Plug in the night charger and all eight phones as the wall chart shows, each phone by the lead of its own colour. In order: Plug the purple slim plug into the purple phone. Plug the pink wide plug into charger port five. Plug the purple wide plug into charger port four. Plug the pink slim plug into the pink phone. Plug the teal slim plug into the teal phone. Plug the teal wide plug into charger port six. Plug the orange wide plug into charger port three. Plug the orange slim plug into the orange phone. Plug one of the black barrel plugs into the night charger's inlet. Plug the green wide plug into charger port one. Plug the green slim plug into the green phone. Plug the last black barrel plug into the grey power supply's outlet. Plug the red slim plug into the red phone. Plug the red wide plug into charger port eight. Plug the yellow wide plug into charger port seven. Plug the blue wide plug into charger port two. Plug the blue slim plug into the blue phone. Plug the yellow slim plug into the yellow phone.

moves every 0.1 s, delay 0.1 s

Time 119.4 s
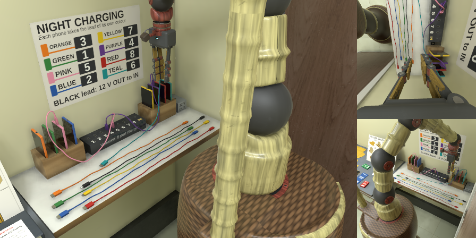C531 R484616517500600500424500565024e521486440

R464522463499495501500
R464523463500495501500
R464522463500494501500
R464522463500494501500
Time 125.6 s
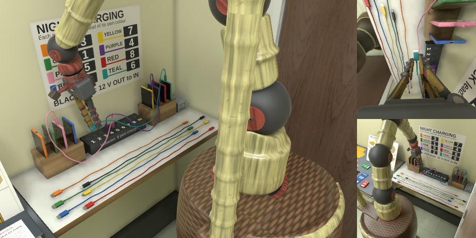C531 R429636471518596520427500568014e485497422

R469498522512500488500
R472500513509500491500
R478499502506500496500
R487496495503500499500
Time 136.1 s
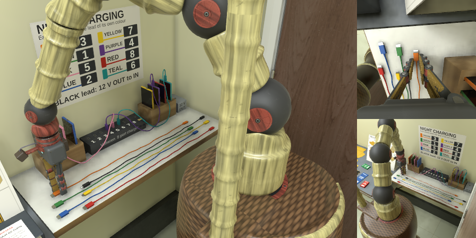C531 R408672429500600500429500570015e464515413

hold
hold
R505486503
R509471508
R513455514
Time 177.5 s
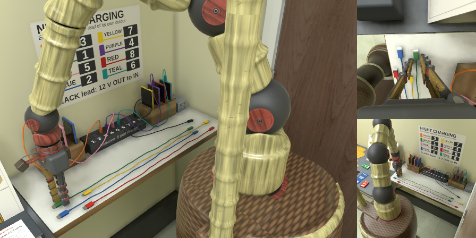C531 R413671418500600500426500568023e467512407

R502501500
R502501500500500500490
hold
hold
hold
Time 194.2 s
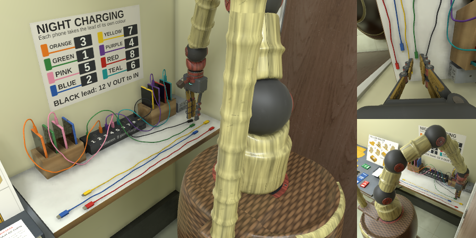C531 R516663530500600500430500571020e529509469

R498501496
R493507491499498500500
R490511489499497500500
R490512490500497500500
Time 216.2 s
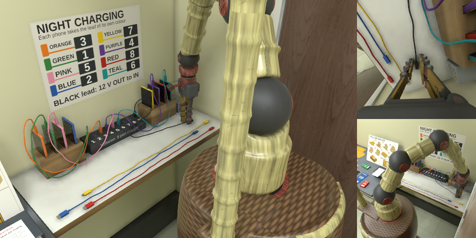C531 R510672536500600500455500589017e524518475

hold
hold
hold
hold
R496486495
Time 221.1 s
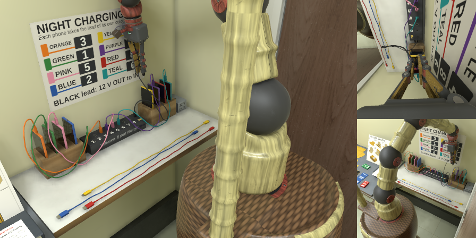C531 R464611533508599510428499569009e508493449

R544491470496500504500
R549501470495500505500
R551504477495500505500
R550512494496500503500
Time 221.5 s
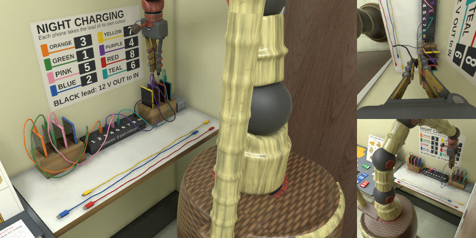C531 R482608522501600505428497569009e520484439

R547519511
R542524527
R538525534
R537525536
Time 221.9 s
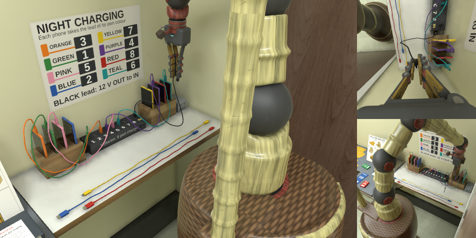C531 R500616528499600502428498569009e527485443

R536525536
R530525539
R519524543
R498522545
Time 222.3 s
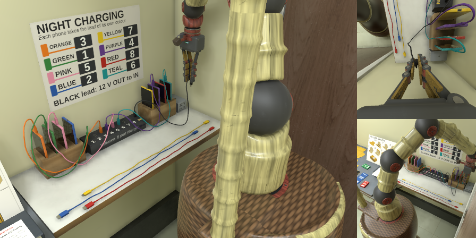C531 R513627544499600501428498569009e531494457

R478518544
R464515541
R460515538
R466522530
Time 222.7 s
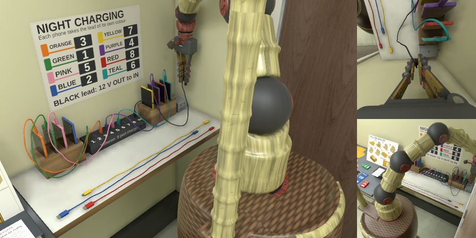C531 R505635562500600501428499569009e526507472

R476530521
R487532510
R495526503
R498514499
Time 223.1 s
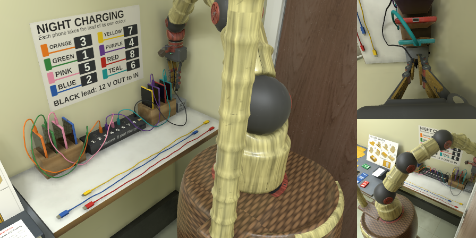C531 R497647570500600502428499569009e520521481

hold
hold
hold
hold
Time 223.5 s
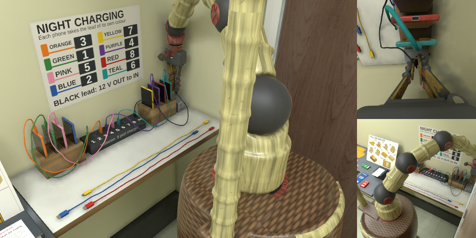C531 R496650570500600503428498569009e520523482

hold
R497503496502500498500
R495508494505500496500
R496510495504500496500
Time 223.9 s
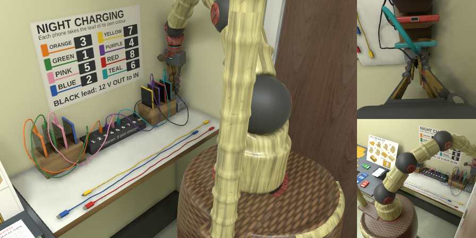C531 R496651569501600504428498569009e519523482

R498507498
R501506499
R501507499
hold
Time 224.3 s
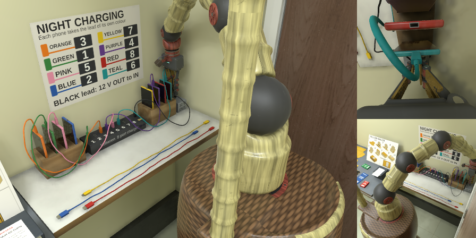C531 R495654569504600506428498569009e517524482

hold
hold
R500506498
R500509498
hold
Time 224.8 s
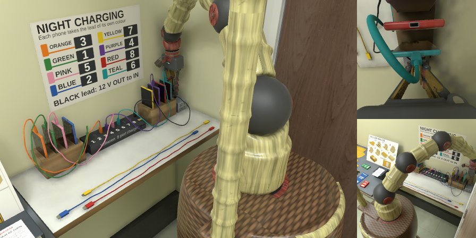C531 R495654569504600506428498569009e517524482

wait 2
R501506498
R501507498500500500514
R501504498500500500506
R500501498500500500510
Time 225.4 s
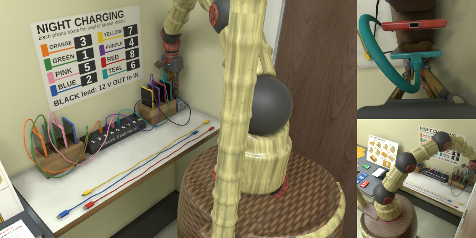C531 R495656568504600507428498569009e517525482

hold
hold
R501499498
hold
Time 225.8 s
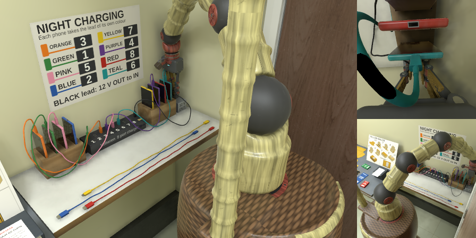C531 R495657569504600506428499569019e517525482

hold
R500495498
R500484499
R500468500
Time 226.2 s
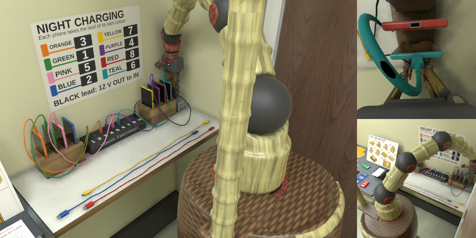C531 R495655568504600507428498569019e517524482

R501453500
R504448496500500500504
R514455487
R525467476499500501500
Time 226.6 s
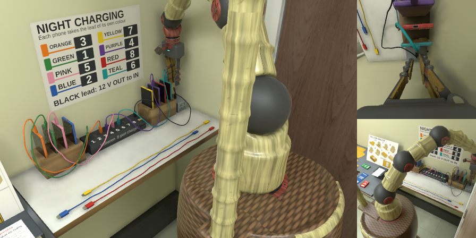C531 R496638568504600507428498569019e519516477

R535482466498500501500
R538492463497500501503
R540499460497500501497
R539499461497500501500
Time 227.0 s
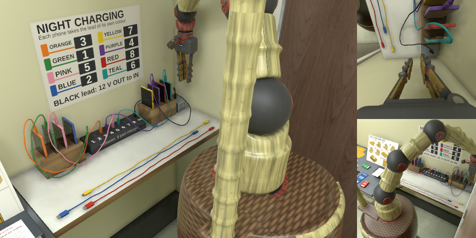C531 R510632555502600505428498569023e526504468

R540499459
R540498459498500501500
R540499459497500501500
R539502461
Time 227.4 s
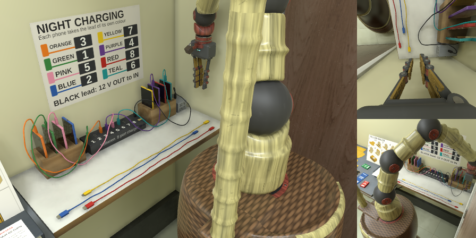C531 R526632539500600503428498569020e535495458

R531514464498497500500
R522527469498494500500
R509539479498492500500
R500544489499493499500
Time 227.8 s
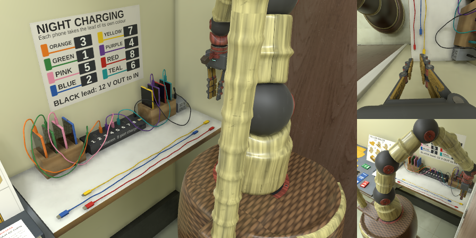C531 R538639526499600500424499565020e541493454

R496544496
R498541497
R500533498
R500526498
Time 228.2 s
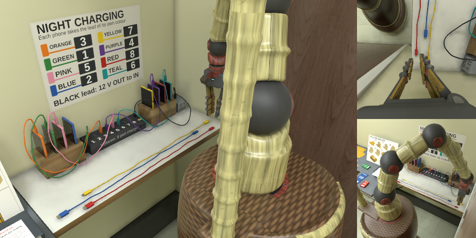C531 R537658524500600499421501561020e540502463

R500513499
hold
hold
hold
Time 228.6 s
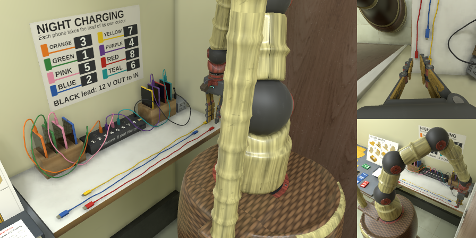C531 R537663524500600500421500562020e540506467

R500498499500499500500
hold
hold
R495504494500503500500
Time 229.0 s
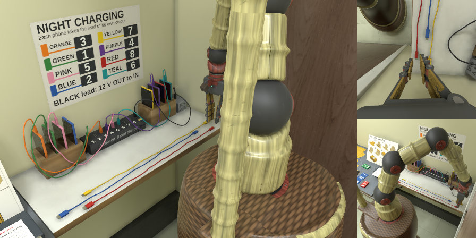C531 R537663524500600500421500561020e540506467

R490509489500506500500
R489513487500507500500
R492511491501505500500
R496510494
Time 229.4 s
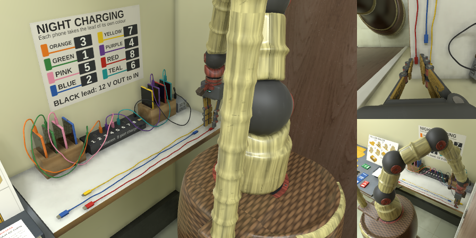C531 R533667521500600500425500567020e538508467

R499509496
R500508498
R500506499
R500503499
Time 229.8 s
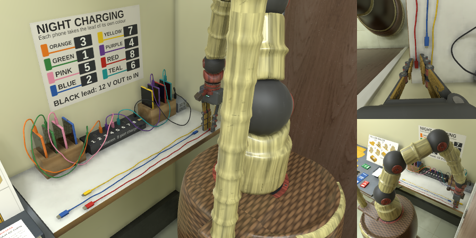C531 R533672520500600500426500567020e537510469

R500501499500501500490
hold
hold
hold
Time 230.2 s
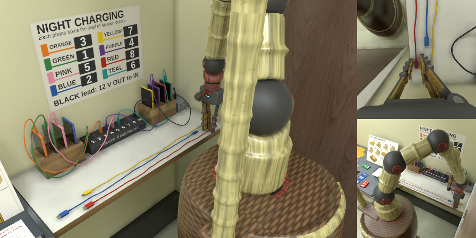C531 R533672520500600500427500568020e537511469

hold
hold
hold
hold
R500486498
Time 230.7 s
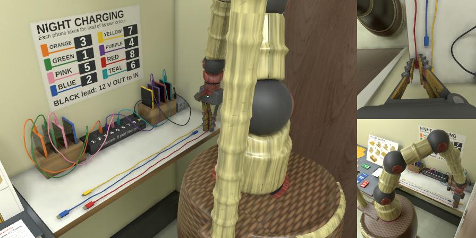C531 R533672520500600500427500568012e537511469

R500470498
R500451500
R500443498
R500438499
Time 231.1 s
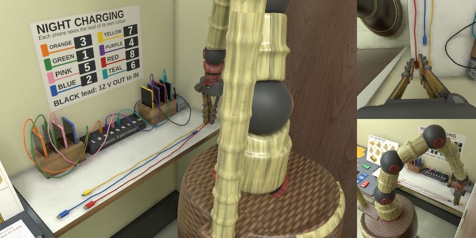C531 R533659520500600500427500568011e538504464

R500439499
R500439500
R500440499
R500439499
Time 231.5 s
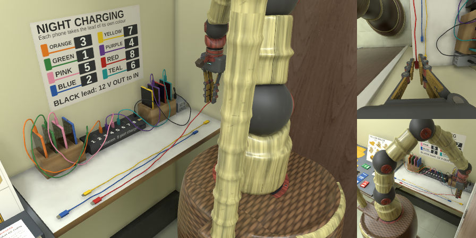C531 R533635520500600500427500568011e539491450

R501438499
R501438499
R500439499
R500439499
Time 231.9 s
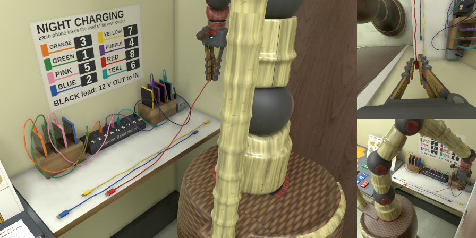C531 R533611520500600500427500568011e540481436

R500438499
R500438499
R496444499
R481470497498500502500
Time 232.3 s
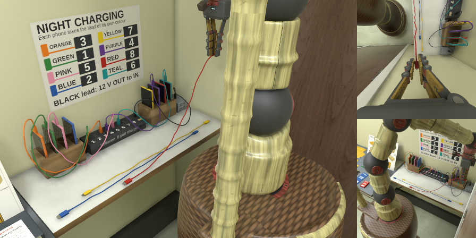C531 R533587520500600500427500568011e541475425

R466500494497500503500
R457524493496500504500
R455534492496500504500
R456538492496500504500
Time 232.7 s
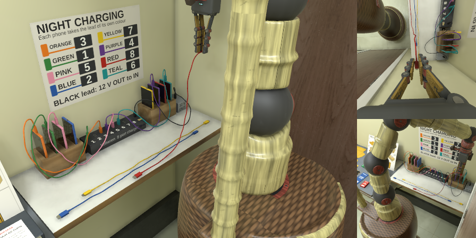C531 R519589518496600496427500568011e539475426

R457538491496500504500
R457538491497501504500
R457539491497501505500
R457539492497500505500
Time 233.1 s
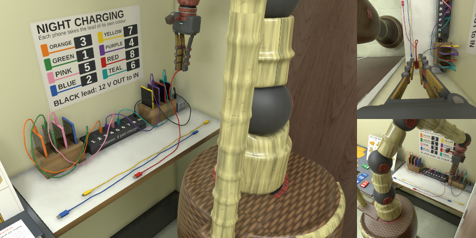C531 R502605515492599491427501569011e533480435

R457539492496500505500
R457539492497501504500
R457538493497501504500
R456535498497501505500
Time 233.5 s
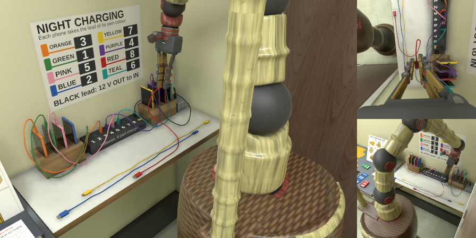C531 R484621513487598486428501569011e525487444

R456531505495501506500
R458522516493500509500
R462513525490500511500
R466505533489500513500
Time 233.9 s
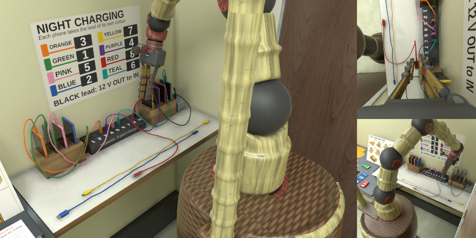C531 R467633516479595477428501569011e515498456

R472502536490501512500
R490500535494501509500
R506498531497500505500
R514496521
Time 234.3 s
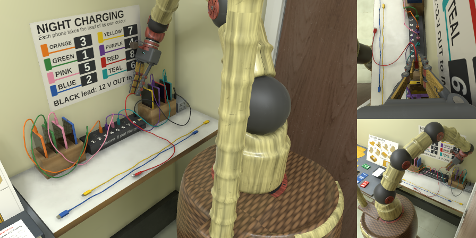C531 R458635530468588465428501569011e512513472

R511494512
R507493505
R504490504
R503489503504500497500
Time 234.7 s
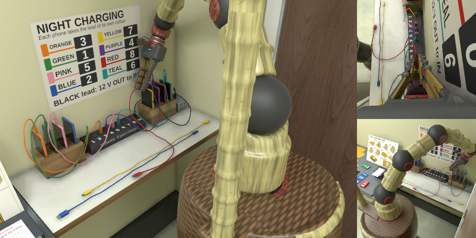C531 R463633535466587465428500569011e515515475

R504488504508500493500
R503490502511500489500
R503493501513501487500
R502496500514500487500
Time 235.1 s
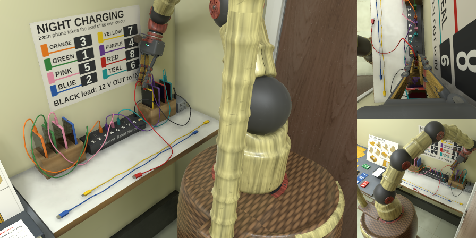C531 R464629537476594475428500569012e514511471

R502497501514500487500
R501497501509500491500
R501497500504500496500
hold
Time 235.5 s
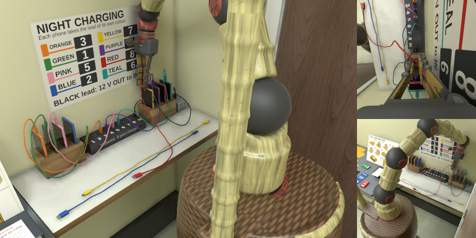C531 R464629538490599489428500569012e510505464

hold
hold
hold
R498491496500500500494
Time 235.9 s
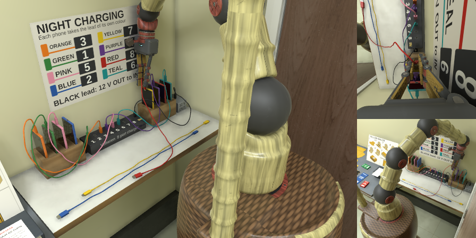C531 R464629538490599490428500569012e510505464

R496481494500500500494
R496467494501500500494
R499457497
R505452503
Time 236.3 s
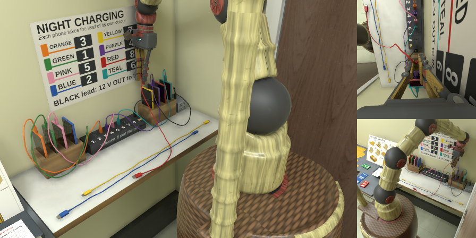C531 R463620537490599491428499569011e511502461

R512455511498500501500
R523469522497500503500
R532485530497500504500
R536503533497500504500
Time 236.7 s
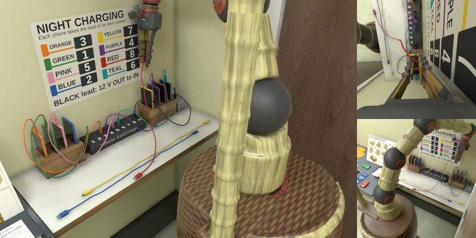C531 R469605542487599489428499569011e515497459

R532516529497500503500
R521529518
R509536508
R501533500501500500500
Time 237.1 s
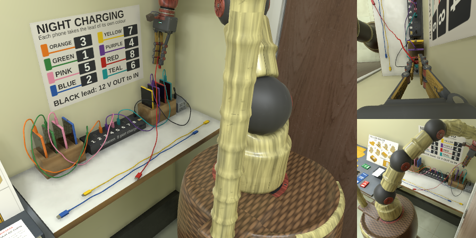C531 R480613553484597484428499569011e520505469

R500525497
R500513497
hold
hold
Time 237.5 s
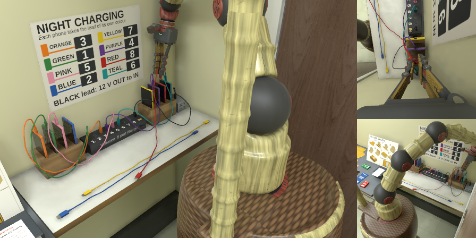C531 R480623553484597485428498569011e520509472

hold
hold
hold
R498503496
R496507493500500501500
